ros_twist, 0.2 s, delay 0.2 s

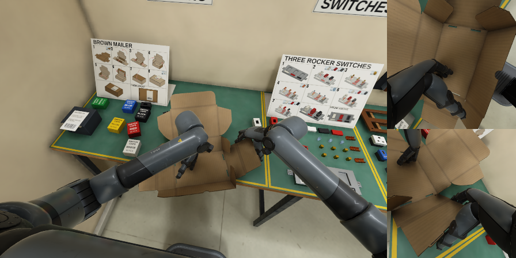R 545 -147 888, -8 -7 -99, 71 70 -10, 96, tips 17 -13 122, 29 108 123, 6 107 124, -18 107 121. L 413 97 873, -63 24 -74, -71 20 67, 95, tips 17 10 123, 28 -100 125, 6 -103 124, -18 -104 121. Base. Head 10 52. Camera 123 13 1515, 61 11 -79, 17 -98 0

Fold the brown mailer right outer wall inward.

right_twist: {linear: {x: -0.090, y: -0.030, z: 0.005}, angular: {x: 0.00, y: 0.01, z: -0.36}}
right_gripper: {position: 0.096}
right_thumb: {thumb_x: 0.000, thumb_y: 0.000, thumb_z: 0.000}
right_index: {index_x: 0.000, index_y: 0.000, index_z: 0.000}
right_middle: {middle_x: 0.000, middle_y: 0.000, middle_z: 0.000}
right_ring: {ring_x: 0.000, ring_y: 0.000, ring_z: 0.000}
left_twist: {linear: {x: 0.000, y: 0.000, z: 0.000}, angular: {x: 0.00, y: 0.00, z: 0.00}}
left_gripper: {position: 0.096}
left_thumb: {thumb_x: 0.000, thumb_y: 0.000, thumb_z: 0.000}
left_index: {index_x: 0.001, index_y: -0.006, index_z: -0.007}
left_middle: {middle_x: 0.000, middle_y: -0.008, middle_z: 0.000}
left_ring: {ring_x: 0.000, ring_y: 0.000, ring_z: 0.000}
cmd_vel: {linear: {x: 0.000, y: 0.000}, angular: {z: 0.00}}
head: {pan: 0.00, tilt: 0.00}
